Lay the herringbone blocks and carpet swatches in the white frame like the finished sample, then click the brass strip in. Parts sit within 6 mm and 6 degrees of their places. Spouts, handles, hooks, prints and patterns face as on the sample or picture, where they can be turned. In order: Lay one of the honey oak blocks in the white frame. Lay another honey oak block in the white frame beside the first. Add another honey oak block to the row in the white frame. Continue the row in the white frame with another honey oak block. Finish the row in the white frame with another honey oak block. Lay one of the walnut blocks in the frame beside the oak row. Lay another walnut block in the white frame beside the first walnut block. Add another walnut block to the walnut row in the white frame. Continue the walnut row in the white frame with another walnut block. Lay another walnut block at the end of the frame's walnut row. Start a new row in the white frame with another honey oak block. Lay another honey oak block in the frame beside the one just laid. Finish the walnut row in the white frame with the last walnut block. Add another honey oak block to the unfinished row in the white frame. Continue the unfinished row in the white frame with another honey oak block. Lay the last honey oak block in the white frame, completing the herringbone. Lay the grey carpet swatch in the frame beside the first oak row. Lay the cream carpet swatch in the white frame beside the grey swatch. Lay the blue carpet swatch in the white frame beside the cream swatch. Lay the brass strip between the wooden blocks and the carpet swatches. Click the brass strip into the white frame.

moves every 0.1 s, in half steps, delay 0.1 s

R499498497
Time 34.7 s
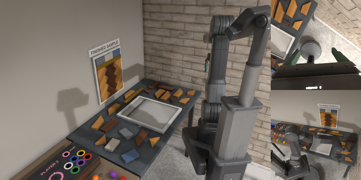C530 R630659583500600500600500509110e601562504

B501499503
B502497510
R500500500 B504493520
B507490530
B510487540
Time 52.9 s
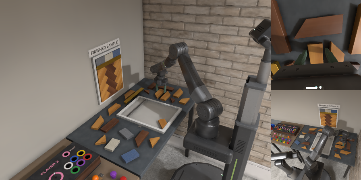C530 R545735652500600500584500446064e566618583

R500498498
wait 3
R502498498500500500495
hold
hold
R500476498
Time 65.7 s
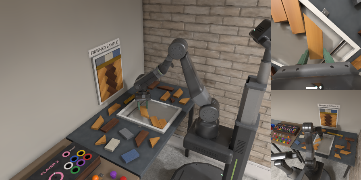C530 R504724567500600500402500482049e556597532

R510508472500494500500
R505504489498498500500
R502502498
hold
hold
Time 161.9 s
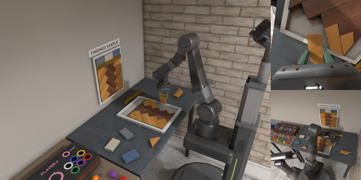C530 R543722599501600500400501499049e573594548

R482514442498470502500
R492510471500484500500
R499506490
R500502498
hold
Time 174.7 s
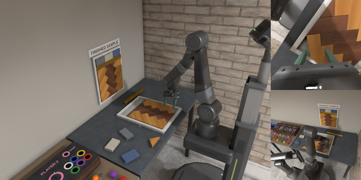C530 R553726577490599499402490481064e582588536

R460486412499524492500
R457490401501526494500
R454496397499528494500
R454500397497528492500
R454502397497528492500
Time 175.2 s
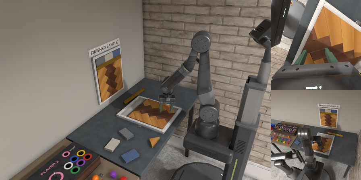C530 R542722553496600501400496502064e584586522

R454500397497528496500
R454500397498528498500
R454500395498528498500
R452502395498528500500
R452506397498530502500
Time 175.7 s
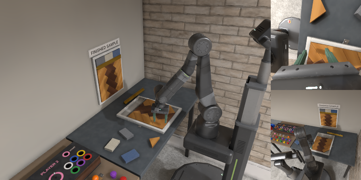C530 R530722525501600501404500529064e579587513

R454512399498528500500
R460520409498524500500
R465524422498522500500
R477522449498514500500
R489518475498508500500
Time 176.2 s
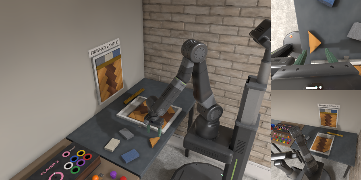C530 R518727499501600501414500552064e569591501

R495510493
hold
R500502502
hold
hold
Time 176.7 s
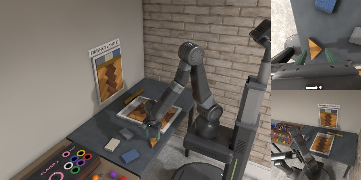C530 R516729495500600500416500555064e565593498

R502498500
R502500502
R503508504
R503518506
R503522504
R502520502
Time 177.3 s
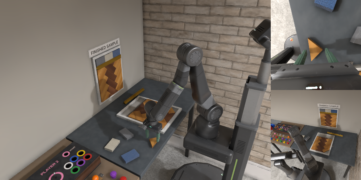C530 R516732496501600500416500555064e564593498

hold
R502502502
R502500502500500500481
hold
hold
hold
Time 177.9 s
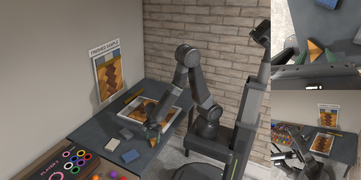C530 R516734496501600500416500555064e561595497

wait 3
R500498502500500500495
hold
hold
R502500500
R502496500
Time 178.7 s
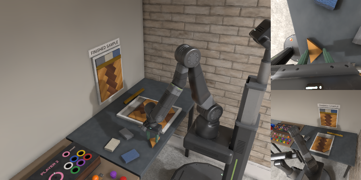C530 R516734496501600500416500555048e561595497

R502476502
R503454506500502502500
R513448519500514502500
R525452537500530500500
R539464565500552500500
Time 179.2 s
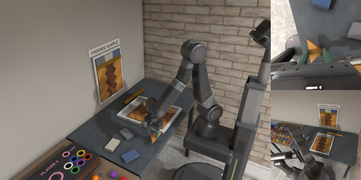C530 R518725499500600500421500561048e569591500

R554476590500570500500
R562488599500580500500
R562496603500584500500
R562500603502584498500
R564500602502584498500
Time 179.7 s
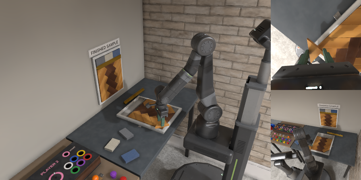C530 R533721524500600499480501598048e583586512

R564500604502584500500
R564500604502584500500
R562500603502584500500
R562500603502584498500
R564504604502584498500
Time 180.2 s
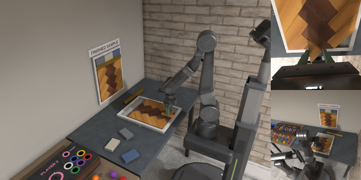C530 R551721552500600499557501582048e590584520

R562510603502582500500
R555514594502574500500
R547516579502564498500
R533514552502542498500
R516512528502522498500
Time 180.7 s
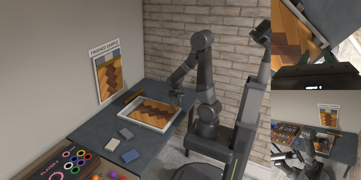C530 R566724576500600499596501527048e588586532

R506508511
hold
hold
hold
R500506500500500502500
R498510500
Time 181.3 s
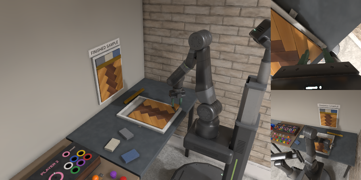C530 R567725579501600500598500521048e586587535

R498512500
R500512498
R498510498
R494506499
R496508499
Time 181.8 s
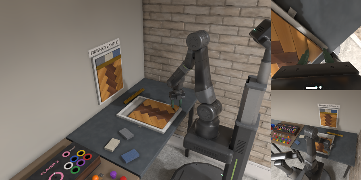C530 R566728579500600500598500521048e583588538

R500510498500500502500
R502512500497500508500
R502510502496500517515
R502506502
R502502500501500504500
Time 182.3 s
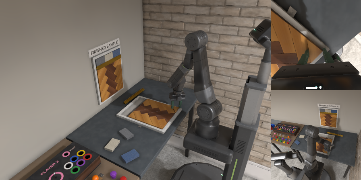C530 R566731579493600498597507521048e582589541

R500500498
hold
hold
hold
hold
R500480498
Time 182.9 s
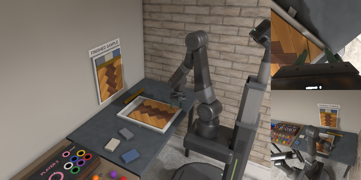C530 R566732579491600498597509521063e583589542

R497462496500500500506
R484462486500498498500
R464474472500494498500
R436482456499490496500
R413486441501488496500
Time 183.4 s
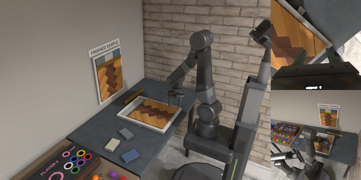C530 R560724574493600498597508524069e587586534

R402492432501486496500
R400496431501486496500
R398500431501486496500
R398500429501486496500
R398500429500486498500
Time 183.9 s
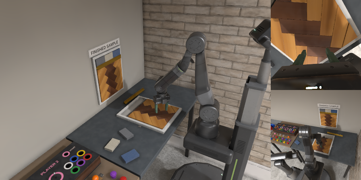C530 R533722556499600500593501537069e578587526

R398500429500484498500
R398502431500486498500
R398502431498486500500
R398500431498486502500
R400500431498486502500
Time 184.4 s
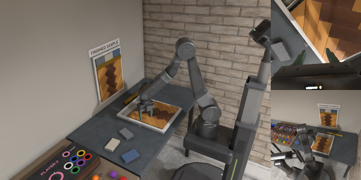C530 R505723536501600500587499549069e562592518

R400506431498484500500
R402514432500486500500
R411520439500488502500
R427524449498488502500
R451520468
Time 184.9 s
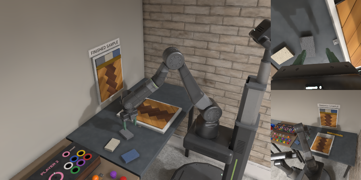C530 R478726518501600501580499560069e545602509

R478514485
R493508495500498502500
R500504498
hold
hold
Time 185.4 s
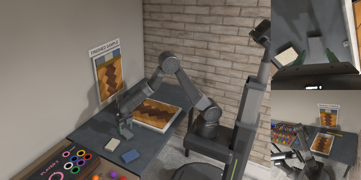C530 R473730514500600500578500563069e539607506

hold
hold
R502498502
R504498503
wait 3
R502508502
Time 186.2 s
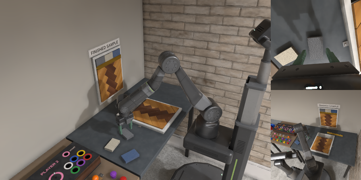C530 R473730515500600500578500563069e539606507

R502520502
R502524502
R502520502
R502510502
hold
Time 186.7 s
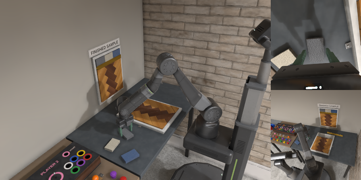C530 R473734515500600500578500563069e537609506

R502498500
R502498500498500500481
hold
hold
hold
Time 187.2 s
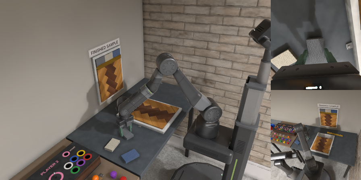C530 R473735515500600500578500563055e536609507

hold
hold
R502474500500500500495
R503452504500502500500
R503446524500514500500
R500454548500528500500
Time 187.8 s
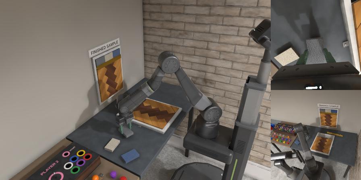C530 R473728516500600500579500561055e539607507

R499464581500548500500
R498474607502564500500
R498486623502572500500
R500496625500574500500
R499504627500574500500
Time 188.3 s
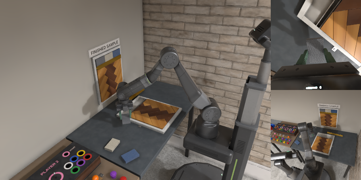C530 R472721543501600500599500510055e541605519

R498508625502572500500
R499512611502566500500
R500514593502556502500
R502512562502538502500
R502508530500518500500
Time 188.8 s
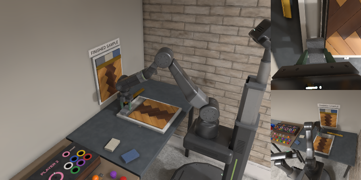C530 R471725573500600500587500451055e537611535

R501504510500506500500
R500502502
hold
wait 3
R502498498
hold
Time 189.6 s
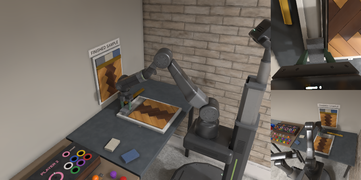C530 R471726575500600500584500446055e536612538

R502500498
hold
R502498500
hold
R502502502503500504500
R500508502505502509500
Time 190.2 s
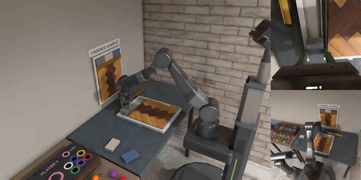C530 R471726575500600500584500446055e536612537

R500512502505502509500
R500514500505500507500
R502512500
R504506499
R504502499498500498500
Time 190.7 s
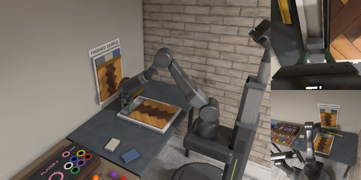C530 R471729575494600504584507446055e536612537

R502504500493500491500
R500508500492500489500
R499512496
R499508496500500500510
R502504498500500500508
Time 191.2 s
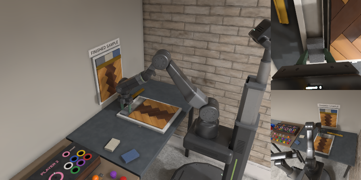C530 R471732575500600500584500446055e533615538

hold
hold
hold
hold
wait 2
R502480500
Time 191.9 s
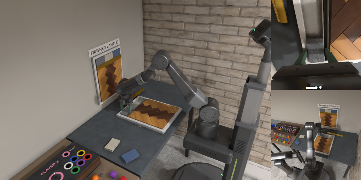C530 R471732575500600500584500446063e533615538

R499460496500500500506
R497460478
R492468455500498500500
R486476423500496500500
R480482396500496500500
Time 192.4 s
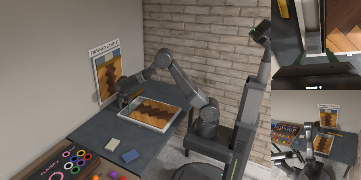C530 R469724568500600500585500447069e536611535

R476490382500496500500
R476496380500496500500
R476500378500496500500
R476498378500496500500
R476498378498496500500
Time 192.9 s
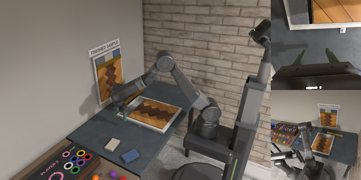C530 R462723534500600501587500450069e535609518

R478500380498496500500
R478506380500496500500
R476512382500496500500
R480518394498496500500
R484522411
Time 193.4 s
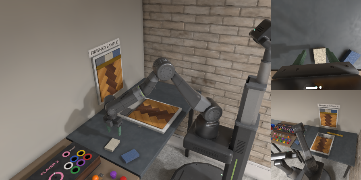C530 R455725501501600501589500454069e532613501

R490520441
R494514471
R499508490
R502502500
R502498502500498500500
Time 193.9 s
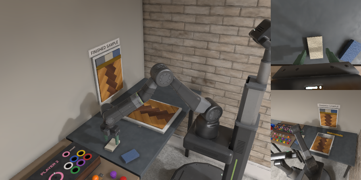C530 R453730489501600500589500454069e529618494

R502498502
hold
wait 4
R504496501
hold
R502498502
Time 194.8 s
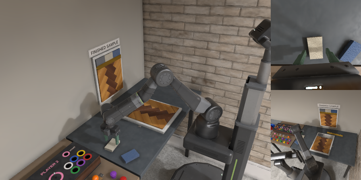C530 R453729490501600500589499455069e529618494

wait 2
R502510502
R500520502
R500524502
R502520502
R504510501
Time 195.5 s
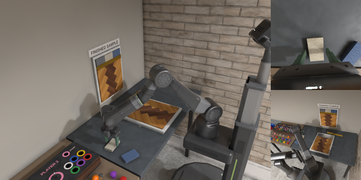C530 R452733490501600500589499455069e527620494

hold
R502498500
R502498500500502502482
hold
R502498500500500500500
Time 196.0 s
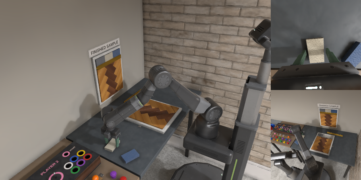C530 R453735490500600500589500454069e527621494

hold
R502498502
hold
R502498502500500500495
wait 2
R502474500
R504452503500498500500
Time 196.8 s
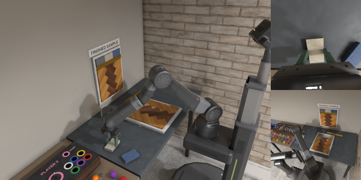C530 R453735490500600500589500454055e527621494

R508446517500486500500
R513454539500468500500
R521462566498446500500
R528474587500428500500
R531486597500420500500
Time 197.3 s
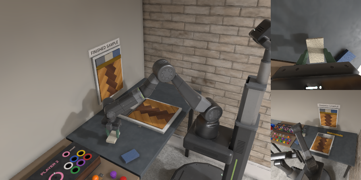C530 R455723499500600500597500477055e533613499

R531494599500416500500
R534498600500414500500
R534498602502414500500
R532498603502416500500
R534498600500416500500
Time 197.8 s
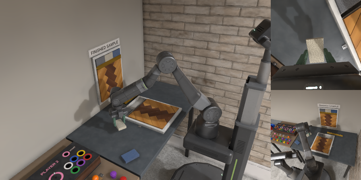C530 R463721526500600500584500554055e537608513

R533498600500414500500
R534498602500414500500
R532498601500414500500
R532498601502414500500
R532498601502414502500
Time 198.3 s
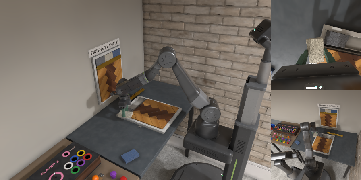C530 R472722555500600499518501598055e540606527

R532498601500414500500
R532502601500414500500
R531508599500416500500
R530512589502424500500
R524514575502436500500
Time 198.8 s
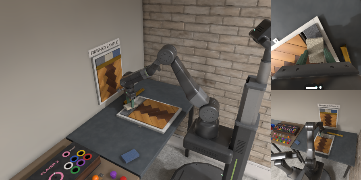C530 R480723583500600499440501580055e542608541

R516512548500458500500
R509510525500478500500
R505504507
R502500500502498502500
hold
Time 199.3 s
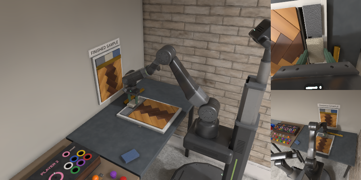C530 R484726595501600500416501555055e541611548

R502498498500500500500
hold
R500500500
R500500500500500502500
R498506502503500506500
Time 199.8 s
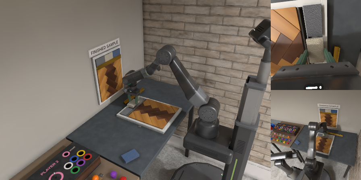C530 R484726595500600500416500554055e541611548

R498512502506500511500
R500516500505500509500
R502514500503500506500
R504510497
hold
